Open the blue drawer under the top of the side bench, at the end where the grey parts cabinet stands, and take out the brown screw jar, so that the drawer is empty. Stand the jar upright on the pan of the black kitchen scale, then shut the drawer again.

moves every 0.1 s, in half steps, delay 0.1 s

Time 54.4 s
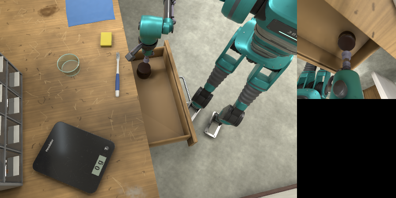C569 R508690365498600492414502551040e536653436

R494542500
R496528501
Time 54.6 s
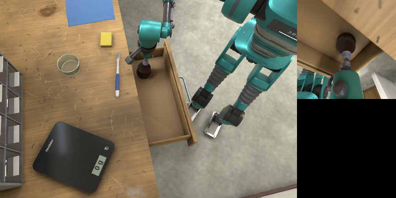C569 R507697365498600492414503551000e537654436

R498518499
R500514500
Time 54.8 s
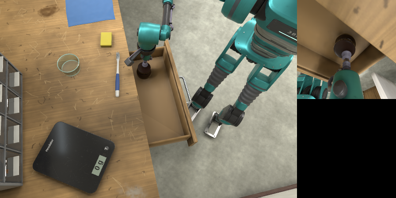C569 R507699365498600492414503551000e537654436

R500508500
hold
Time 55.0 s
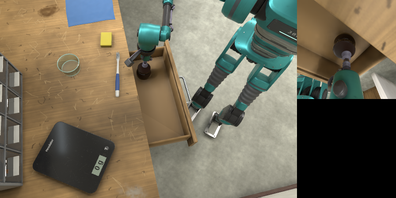C569 R507699365498600492414502551000e537654435

R504496501
R508482502
